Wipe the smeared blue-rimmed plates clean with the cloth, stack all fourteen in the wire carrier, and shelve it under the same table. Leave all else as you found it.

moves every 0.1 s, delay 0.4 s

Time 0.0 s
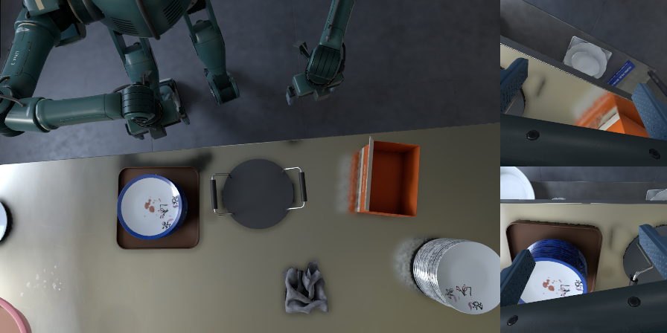C582 R441741309501600501595499532110e367699307 L536758336500600500594500533110e554713408

hold
B502501504
B506503513
B512506525
B517509537
B522512548
B527515558
B530517566
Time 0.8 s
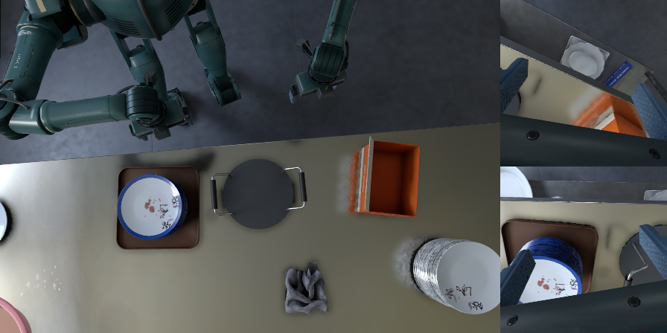C582 R445741308501600500594499534110e369699305 L539758338500600500594500535110e554713409

B532519571
B534520574
B534520575
B534520575
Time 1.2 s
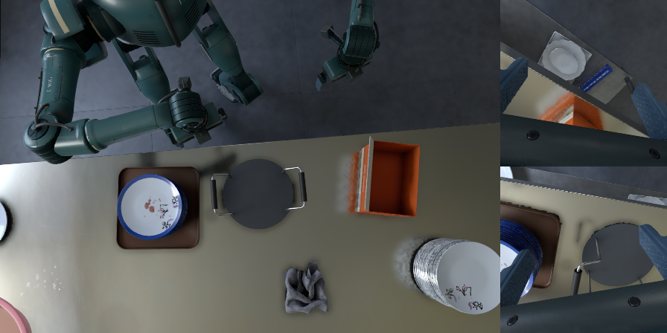C582 R469741305501600501587499549110e392699292 L558758350500600500587500550110e561713421

B532519571
B529517565
B526515558
B522512549
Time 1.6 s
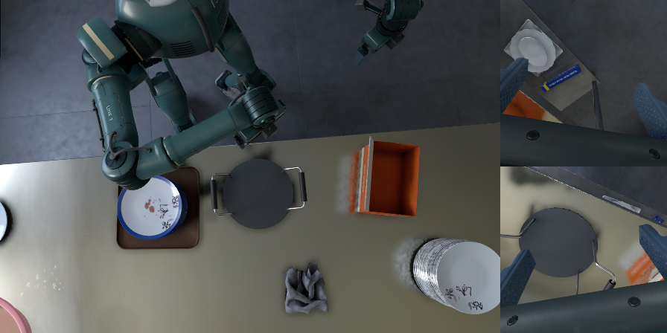C582 R506741309500600501574499567110e433699279 L582758372499600500573500568110e568713442

B517509539
B512506526
B507503514
hold
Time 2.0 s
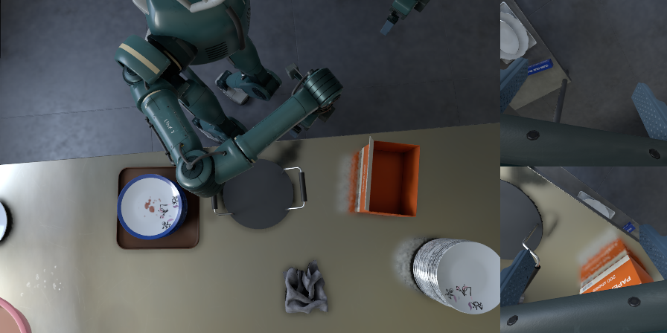C582 R535741318500600501560499580110e471699275 L597758395499600500559500581110e571713462

hold
hold
hold
hold
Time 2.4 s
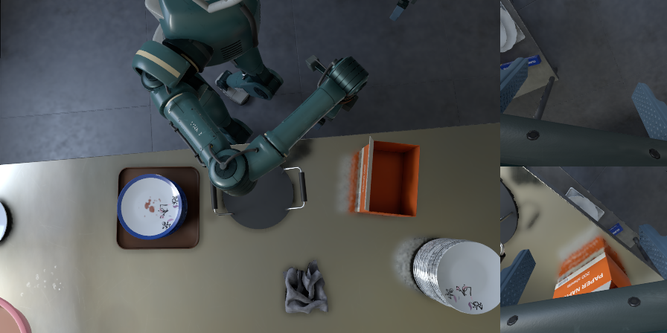C582 R545741323500600501554499584110e488699275 L602758404499600500553500585110e570713471

R498500491499501500473 L500499497500503499460
R496500479499503499500 L501498493500506497460
R493500466498505498500 L502498488499510495460
R491500456498507498500 L503497485499514494460
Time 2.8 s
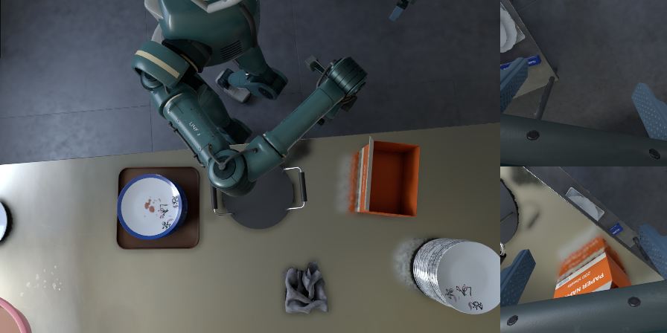C582 R544741323500600501554499584110e487699275 L601758404499600500553500585110e570713471

R490500450497508498500 L503496484499516494460
R490500448497508498500 L503496482499517493460
R489500447497508498500e469504486 L503496482499516493460
R489500447496508498500e471503489 L503496482499516493460
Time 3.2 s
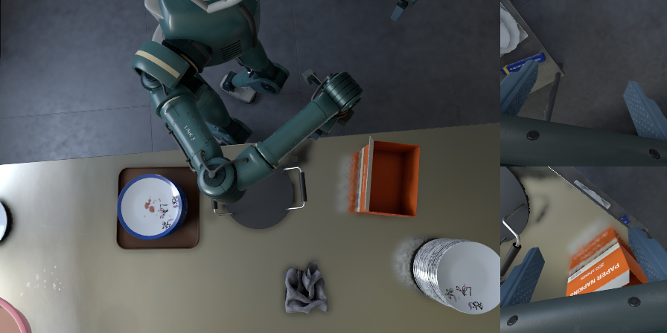C582 R542741312502600499559500581085e482700271 L602757400505600499563498578087e571712469

R490500448496508498500e474504491 L503496482499517493500
R490500447497509498500 L503496482499517493500
R490500447497509497500 L503496481499516492500
R489501447496508498500 L502496481499516492500
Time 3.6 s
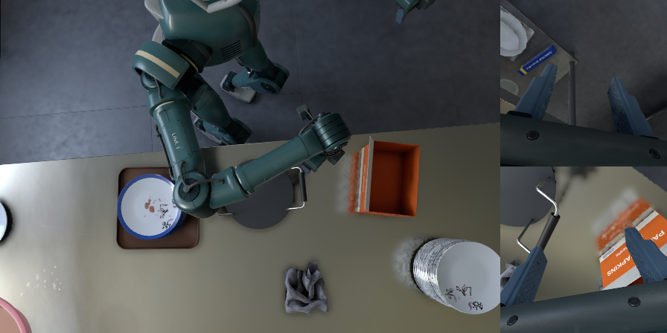C582 R538741288505600494568501573083e469703264 L603755392514599495580491560051e573711466

R489504448496508498500 L502495481499517493500
R489510449497508498500 L503495481499517493500e502495493
R490519453497507498500 L502496482499516493500
R492528457497506498500 L502496482499516493500
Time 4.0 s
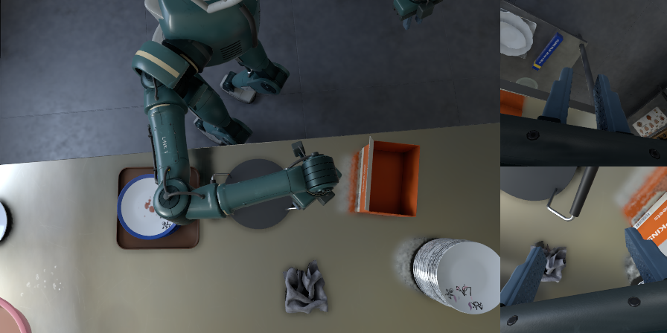C582 R534741265508599489577501564083e459706260 L605754384524597489591482538024e574710462

R492536462497506498500 L502496481499517493500
R493539465497505498500 L502496480499517493500
R493538467498505498500 L502496481499516493500
R493535470498505498500 L502495481499516493500
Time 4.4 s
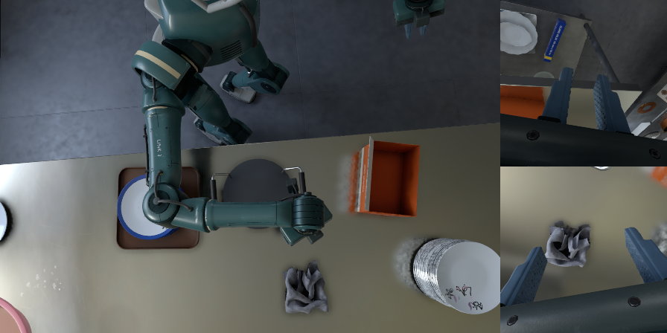C582 R529747243510598483584501554083e452710258 L606752376530593481595472514024e575709459

R495527478498503499500 L502495481499517493500
R497517486499502499500 L501496483499516493500
R499508493 L501498490499509496500
L500499497500503499500
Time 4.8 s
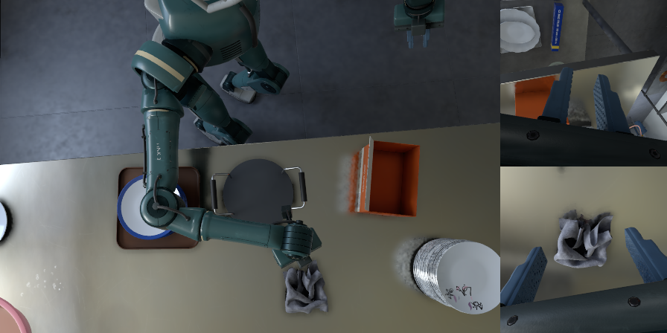C582 R526764228511597480588500547083e448717256 L607750367534590472592462490024e576709456

hold
hold
hold
hold
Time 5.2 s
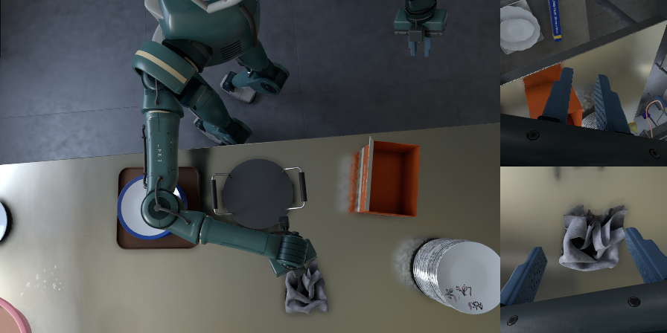C582 R525770222511597478590500544083e447720256 L607749361535587464586455474024e577710454

R503506495497500499500
R506513490494500498500
R509520484491500496500
R511526479489500495500e503507500
R512529477488500494500e504508500
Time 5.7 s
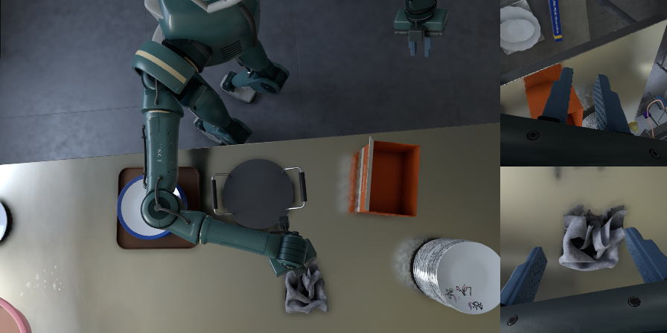C582 R525770222511597478590500545083e447720256 L607748361534587465586455474024e577710454

R512528478488499494500
R511525481489499495500
R508521486492500496500
R506519490495500497500
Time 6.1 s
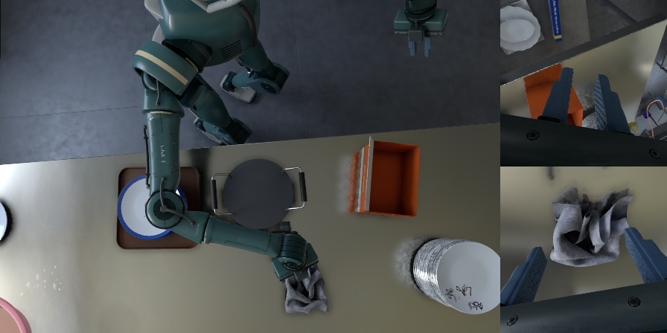C582 R530780214517592464590501544083e449723256 L607748361535587465586455474024e577710454

R504518492497500498500
R503515493498500499497
R502512494498500499509
R502507497
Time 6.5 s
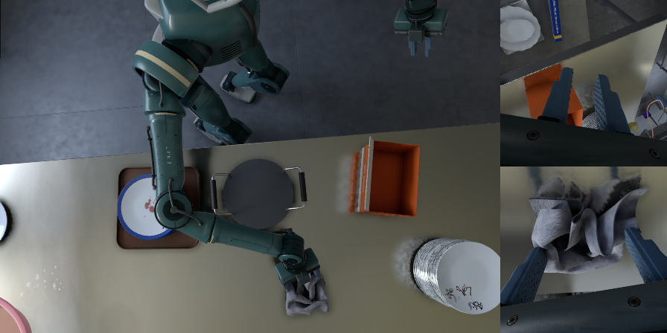C582 R534791207523584452590501544083e451727256 L607748361535587465586455474024e577709454

hold
hold
R499502500500500501490
R499502500500500501490
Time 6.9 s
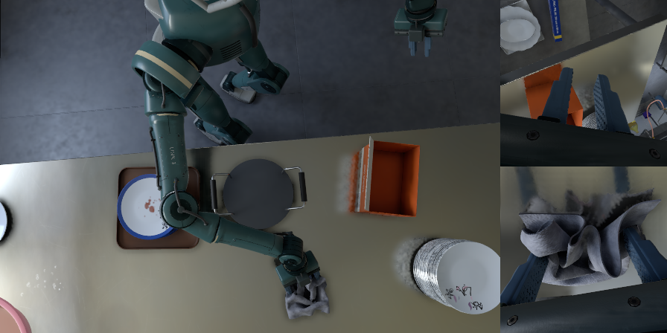C582 R535797204525582449590500544082e454730257 L607748361535587465586455474024e577709454

R499502500501500501490
R499502500501500501490
R499502500500500501490
R500502500500500500490
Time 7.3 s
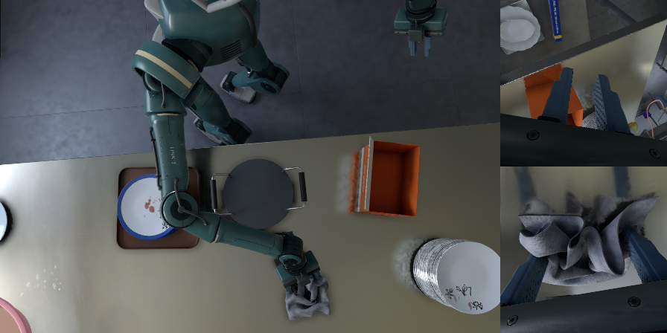C582 R536797204525582449590500544076e454731257 L607748361535587464586455474024e577709454

R499502500500500500490
R499502500500500501490
R499502500500500501490
R499502500500500501490
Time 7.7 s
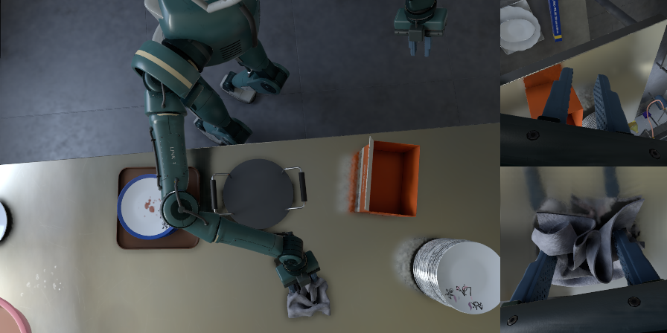C582 R536797204525582449590500544057e454731257 L607748361535587464586455474024e577710454

R499502500501500501490
R499502500501500501490
R500502500500500500490
R499501500500500500490
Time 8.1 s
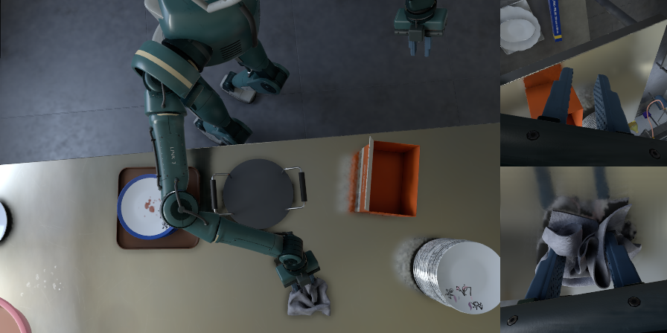C582 R536797204525582449590500544037e454731257 L607748361535587464586455474024e577709454

R499502500500500501490
R500502500500500501493
R500501501501500500494
hold
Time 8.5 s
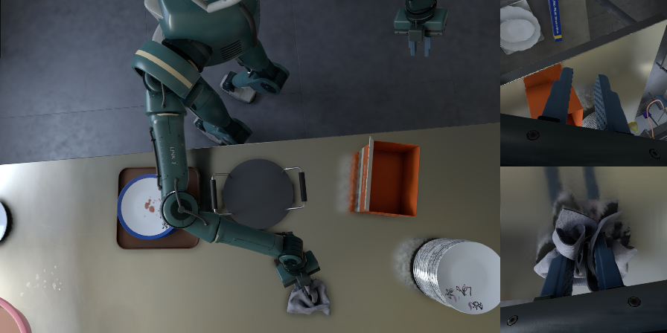C582 R536797204525582449589500545018e454731257 L607748361535587464586455474024e577710454

hold
hold
hold
hold
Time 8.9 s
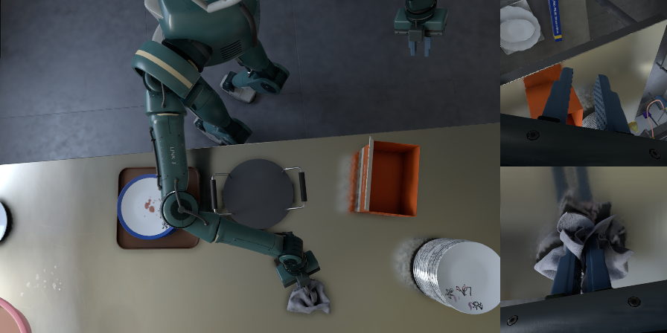C582 R536797204525582449590500545008e454731257 L607748361535587465586455474024e577709454

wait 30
R499493501 L501499495500504498500
R498483502501501501500 L501498490499508496500e500497497
R498470504503501502500 L501497489499510496500
R498460506503500502500 L501497489499510496500
R497454506503500502500 L501498489500510496500
R496452506504500502500 L500498489500510496500
R497451507504500502500 L500497489499510496500
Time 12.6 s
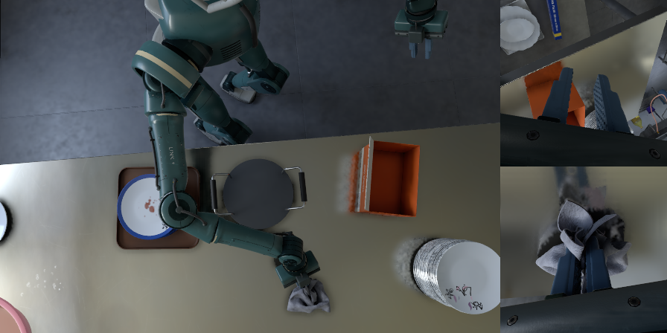C582 R535793204525583450590500544007e453729256 L608748359535586462583453469024e577709454

R497451508504501502500 L501497489499509496500
R498453514504501502500e502480502 L501498489499509496500
R499457521505500502500e501480503 L500498488499510495500
R499464532505496503500 L500497489500510495500
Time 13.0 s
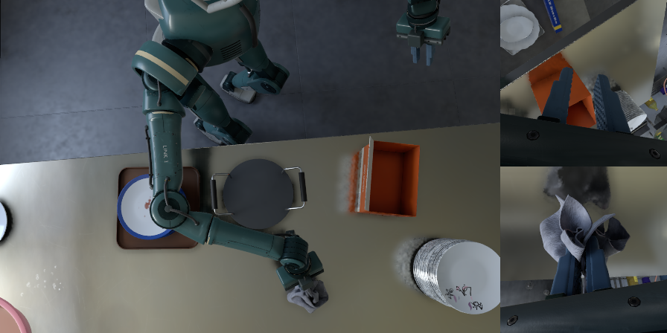C582 R534774207522586454590501544007e450722256 L608747354534583456574448457024e578709452

R500472540505492504500 L500497489500510496500
R501480545505490504500 L500497489499510496500
R502487549505490504500 L500497489499509496500
R501490550505491504500 L500498489499509496500
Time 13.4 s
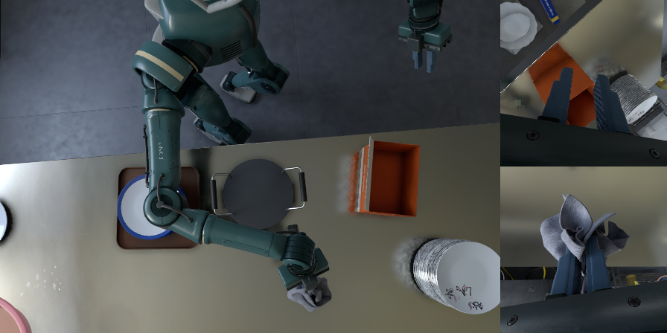C582 R533753214520589460590500544007e450714257 L608746349532581450563443448024e579710450

R501491550505491504500 L500498489500510496500
R502491550505490504500 L500497490500510496500
R502491550505490504500 L500497490499509496500e501499495
R502491551506491504500 L500498490499509496500e501498494
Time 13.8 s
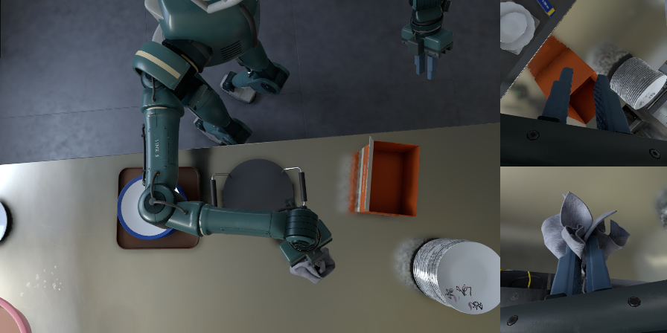C582 R532744230519593468584502555007e449710258 L608745345530579446553439441024e579711448

R501491550506491504500 L500498491499508496500
R501491547505491503500e512489505 L500498492499507497500
R501492544504492503500 L500498493500506498500
R501494533503494503500 L500499495500504498500
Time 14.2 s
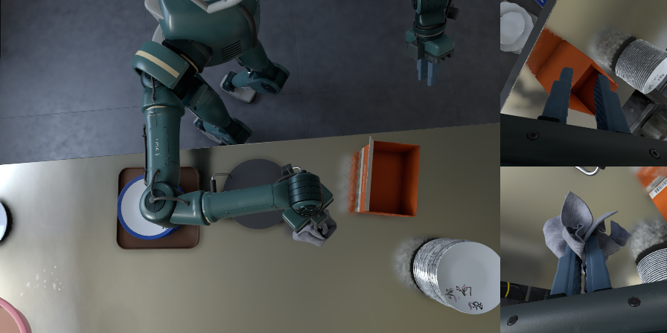C582 R533739255518596478573502568007e451707258 L608744340526576441538436434024e580711445

R501496521503496502500 L500500496500503498500
R500498511 L500500498500502499500
R500500503
hold
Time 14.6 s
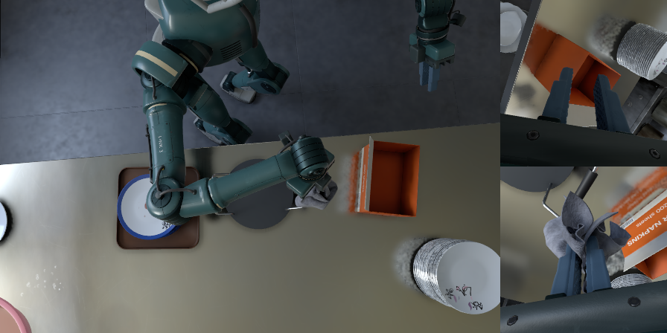C582 R533736276515598487563501577007e457703260 L609742336523575437527434430024e581711443

hold
hold
hold
hold
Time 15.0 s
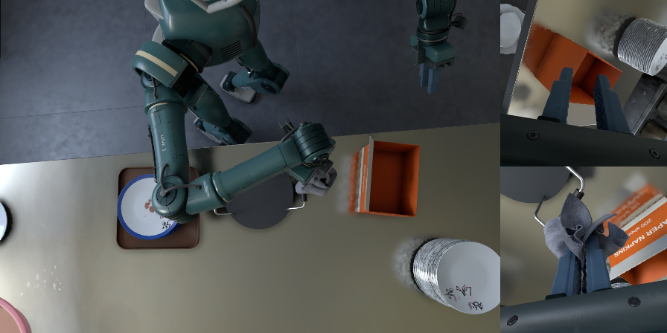C582 R533734282513599489561500580007e459702261 L608742335522574437524433430024e581712442

B497498496
B492495486
B485490474
B478485462
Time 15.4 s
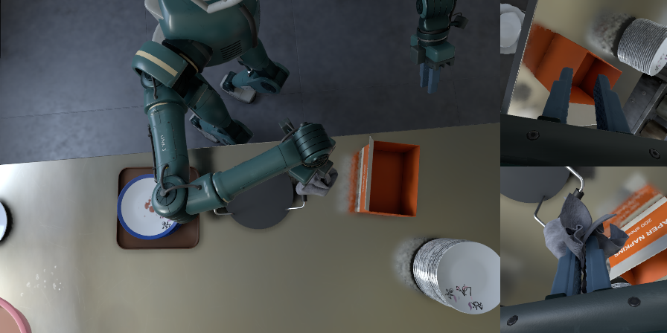C582 R533735282513599490561500579007e459702261 L608742335522574437524433430024e581712442

B472481452
B467478442
B462476435
B458475430
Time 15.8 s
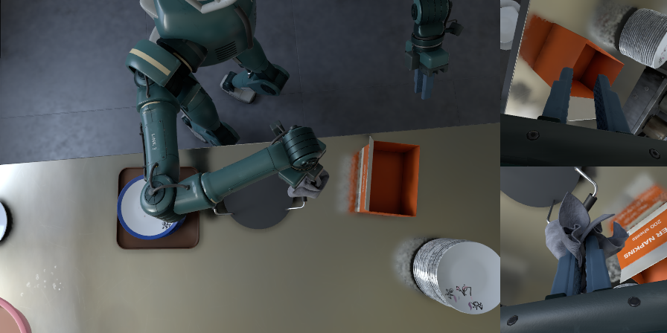C582 R527735280513599489563500578007e450702261 L605743331520574436522433429024e579712437

B456473426
B455472423
B457473425
B458475428
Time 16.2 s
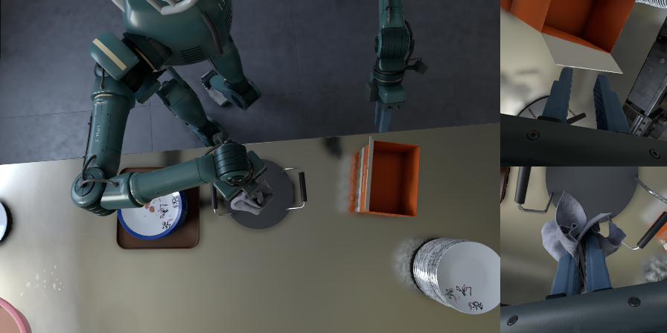C582 R488735270511599487576500565007e411702266 L573743307508574434509433426024e568712417

B461476433
B464478439
B469480447
B475484457
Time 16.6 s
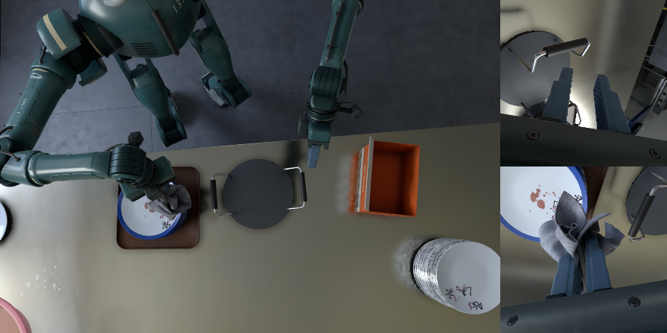C582 R437735270508599485589500546007e361702283 L528742285493574434491433426024e549712394

B482488468
B489492480
B496497492
hold
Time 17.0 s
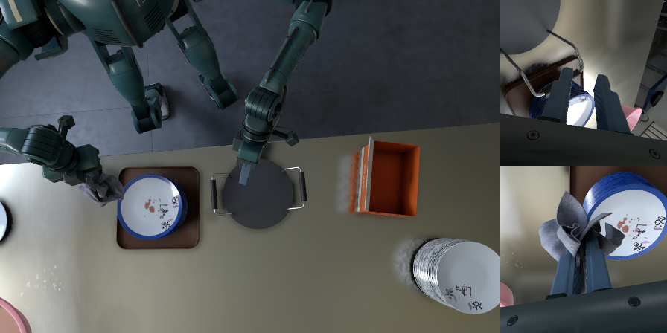C582 R396735278505599484596500528007e325702305 L489742276480574436478433429024e530712379

hold
hold
hold
hold
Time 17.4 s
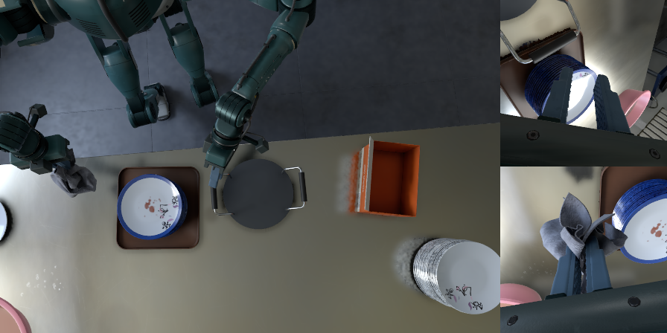C582 R382735283504599483598500522007e312702315 L474742274476574438473433431024e523712374

hold
hold
hold
hold
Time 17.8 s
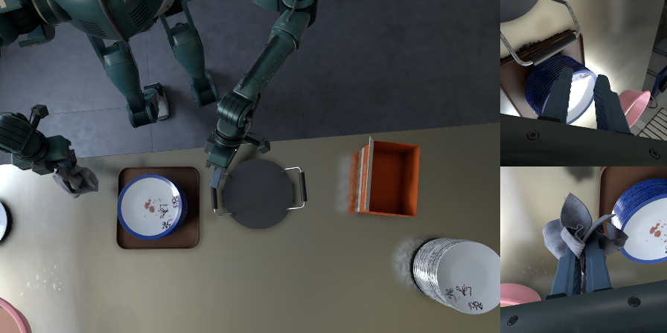C582 R383735283503599484598500522007e313702314 L475742274476574438473433431024e523712374

hold
hold
hold
hold
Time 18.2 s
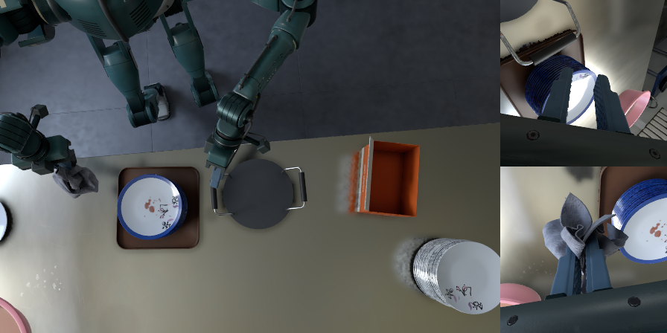C582 R383735283503599484598500522007e313702315 L475742274476574438473433431024e523712374

hold
hold
hold
hold
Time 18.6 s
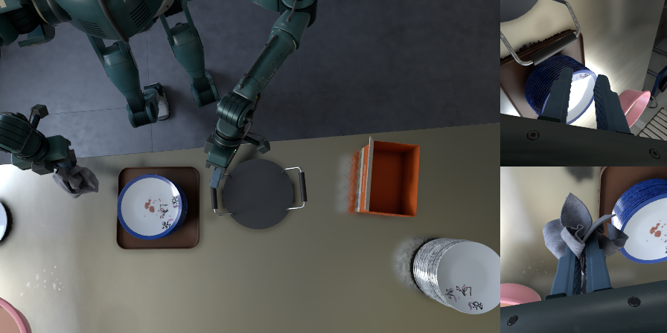C582 R383735283503599484598500522007e313702315 L475742274476574438473433431024e523712374

hold
hold
hold
hold
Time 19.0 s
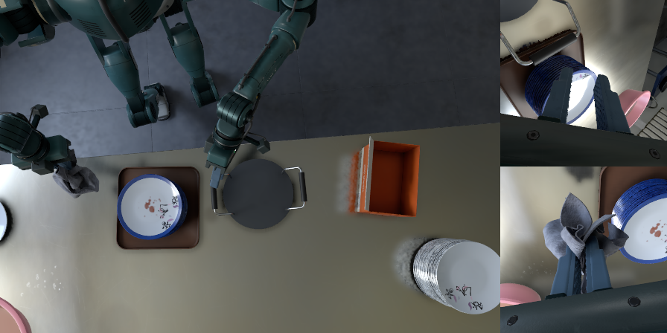C582 R383735283503599484598500522007e313702315 L475742274476574438473433431024e523712374

hold
hold
R501501499
R508503496
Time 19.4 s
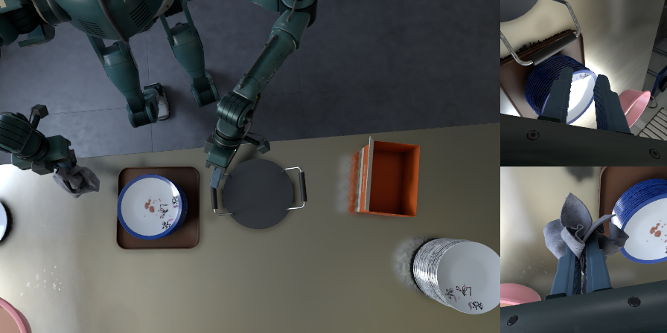C582 R383735283503599484598500522007e313702315 L475742274476574438473433431024e523712374

R516507492
R527512486499500500500
R535516481
R541518479499499500500
R543519478498499499500
R543519478
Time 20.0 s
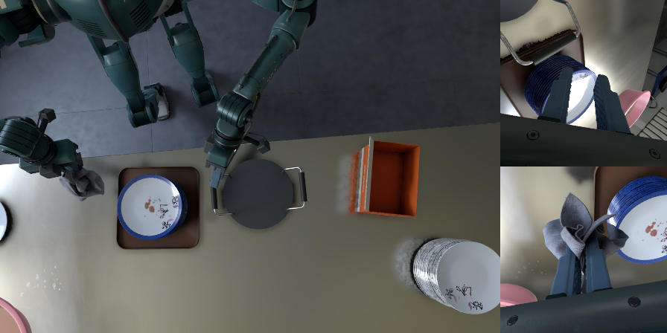C582 R388737280503599483598500522007e316702313 L475742274476574438473433431024e523712374

R542520478498500499500
R542522478
R538524479498499500500
R527531486
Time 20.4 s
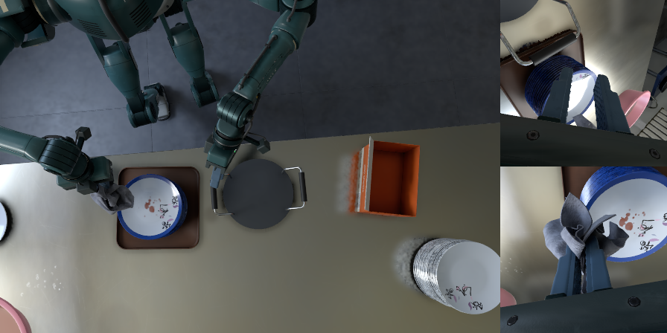C582 R406745271504598482597500522007e332704307 L475742274476574438473433431024e523712374

R515537492
R505537496
R501532499
R500525500
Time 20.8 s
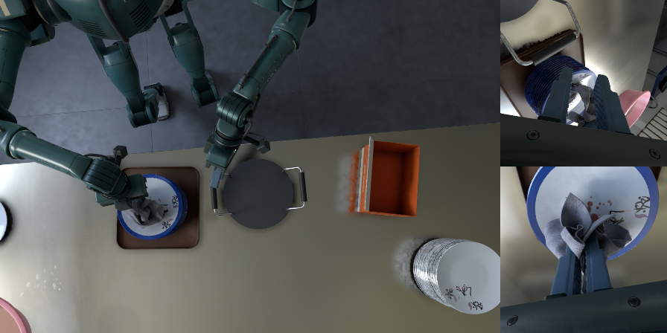C582 R423755262504598480597501523007e351709304 L475742274476574438473433431024e523712374

R500518501
R500509501
R500503500
hold
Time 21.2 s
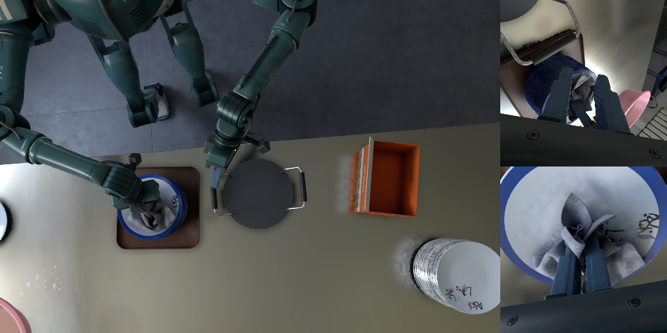C582 R426770261504598480597501523007e355716303 L475742274476574438473433431024e523712374

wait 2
R507503503
R514503503
R513503495
R506503486
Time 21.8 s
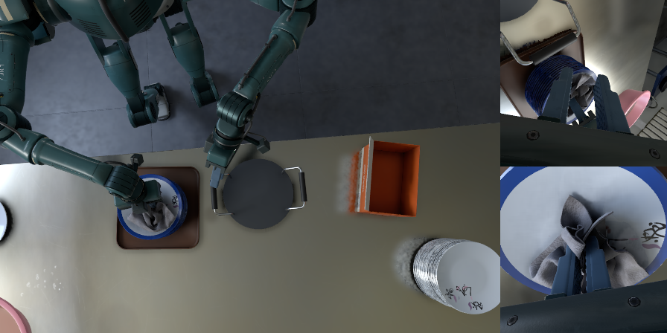C582 R426773261505598479597500523007e355718302 L475742275476574437473433431024e523712374

R494503484
R485503488
R479503495
R479502504
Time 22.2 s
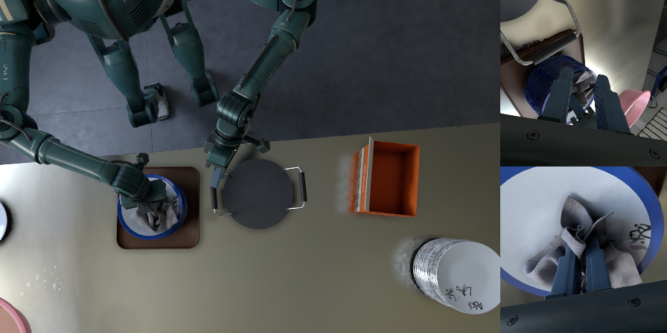C582 R430773260504598479597500523007e359718303 L475742275476574437473433431024e523712374

R483502513e475495500
R490503519e480494501
R500503521
R508502519
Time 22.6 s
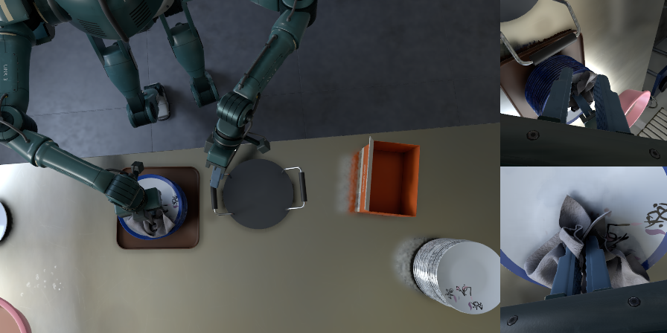C582 R425773256505598479597500523007e356719303 L475742274476574437473433431024e523712374

R516502513
R521502506
R520502496
R517503487
